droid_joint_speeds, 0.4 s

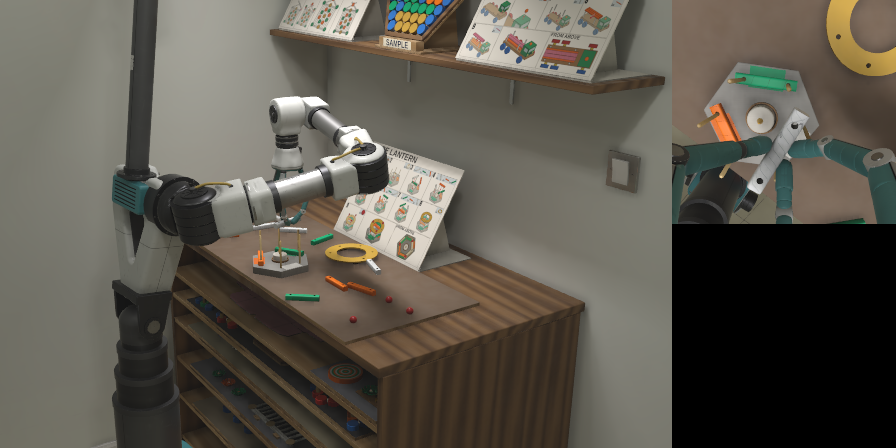R joints 110 26 -82 103 -77 100 -16, 454 2 148, 1 0 -100, 7 -100 0, 13, tips 0 -18 199, 9 5 199, -9 5 199. Torso joints 247. Base. Camera -832 -1754 863, 60 73 -32, 77 -64 0

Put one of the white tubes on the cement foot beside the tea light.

[-0.06, 0.11, -0.03, 0.14, -0.03, -0.04, 0.21, 1.00, 0.000, 0.000, 0.000, 0.000, 0.000, 0.000, 0.000, 0.000, 0.000, 0.000, 0.000, 0.000, 0.000]
